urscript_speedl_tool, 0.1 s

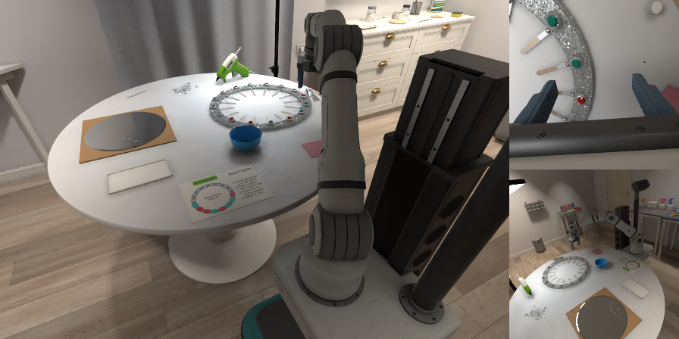R 208 424 1043, 3 100 4, 73 1 -69, 88. Base. Camera 557, -1 62 79, 100 2 0

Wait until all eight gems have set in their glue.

speedl(in_tool([-0.012, 0.016, 0.000, 0.05, -0.10, -0.01]), a=5)
rq_move(0)
set_base([0.000, 0.000, 0.00])
